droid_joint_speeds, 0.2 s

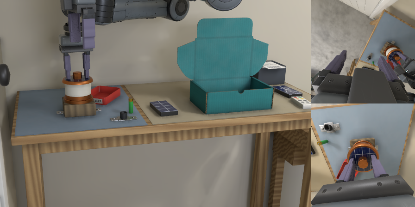R joints 19 1 -13 79 36 -98 73, 526 -218 124, 0 0 -100, 99 -13 0, 46. L joints 37 -16 -22 68 6 -108 21, 576 -11 265, 0 0 -100, 0 -100 0, 94. Torso joints 771. Base. Camera 928 1044 453, -45 -84 -31, -88 47 1

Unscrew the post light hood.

[0.14, 0.02, -0.22, -0.18, 0.96, -0.03, 1.30, 0.51, 0.00, 0.00, 0.00, 0.00, 0.00, 0.00, 0.00, 0.00, 0.000, 0.000, 0.000, 0.00]
